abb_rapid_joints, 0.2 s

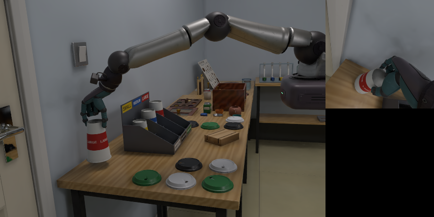R joints -20 75 22 33 -53 48 55, 777 304 157, 0 0 -100, 99 -12 0, 38, tips 15 9 125, 15 81 126, 6 44 68, -10 41 61, -21 40 55. Torso joints 762. Base. Camera 229 1168 427, 31 -92 -22, -95 -31 -5
MoveAbsJ [-20.5,75.3,21.5,33.4,-52.6,47.7,55.4], vmax, fine, tool0;
g_MoveTo 38.4;
Set_thumb [15.1,9.2,124.5];
Set_index [15.3,81.3,125.7];
Set_middle [6.1,44.0,67.8];
Set_ring [-9.5,40.6,60.9];
Set_little [-20.8,40.0,54.8];
Set_torso [761.7];
Set_base [0.0,0.0,0.0];

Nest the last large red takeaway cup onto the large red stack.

MoveAbsJ [-18.6,63.9,20.0,46.3,-52.8,49.6,62.8], vmax, fine, tool0;
g_MoveTo 35.6;
Set_thumb [15.1,10.3,124.5];
Set_index [15.8,78.4,125.6];
Set_middle [6.1,43.6,69.8];
Set_ring [-9.6,41.1,61.9];
Set_little [-20.9,39.9,56.8];
Set_base [-0.1,0.0,0.0];
